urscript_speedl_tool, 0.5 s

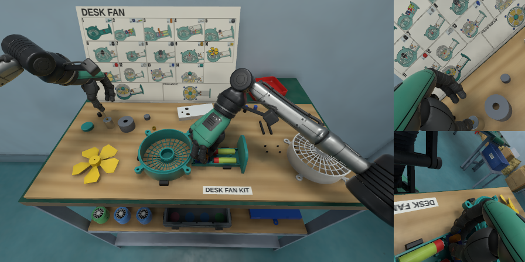R 28 424 280, -4 100 1, -77 -3 -63, 11, tips 15 34 125, 24 61 125, 6 59 125, -10 43 56, -22 42 51. L -282 350 426, 1 100 0, -15 0 -99, 34, tips 15 -22 125, 24 -71 126, 6 -71 125, -10 -40 66, -22 -39 60. Base. Head 0 40. Camera 469, 0 75 66, 100 0 0

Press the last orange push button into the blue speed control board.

speedl(in_tool([-0.001, 0.000, -0.015, 0.00, 0.00, 0.00]), a=5) # right
rq_move(216) # right
set_thumb([0.000, -0.003, 0.000]) # right
set_index([-0.002, -0.003, 0.001]) # right
set_middle([0.002, -0.001, 0.000]) # right
set_ring([0.001, -0.005, 0.015]) # right
set_little([0.001, -0.005, 0.014]) # right
speedl(in_tool([0.000, 0.000, 0.000, 0.00, 0.00, 0.00]), a=5) # left
rq_move(166) # left
set_thumb([0.000, 0.000, 0.000]) # left
set_index([0.000, 0.000, 0.000]) # left
set_middle([0.000, 0.000, 0.000]) # left
set_ring([0.000, 0.000, 0.000]) # left
set_little([0.000, 0.000, 0.000]) # left
set_base([0.000, 0.000, 0.000])
set_head([0.00, 0.00])
